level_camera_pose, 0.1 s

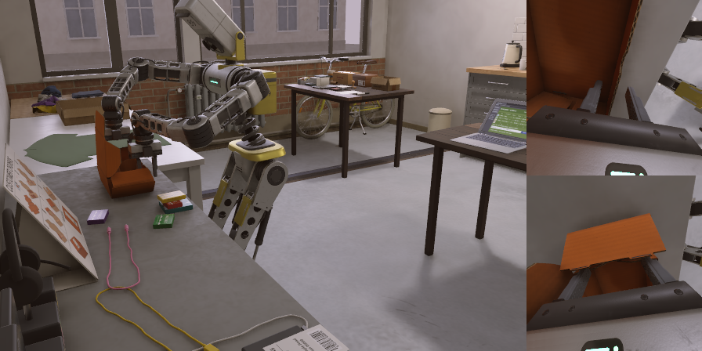R -581 480 1728, -2 100 -1, 88 2 47, 89. L -438 516 1611, 0 100 0, 89 0 46, 42. Base. Camera 563, -1 31 95, 100 2 0
R355620682498600499588502547089 L391629653500600500589500546042 B500500500

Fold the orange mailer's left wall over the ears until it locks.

R355624682500600500589500546090 L390628652499600500589501546064
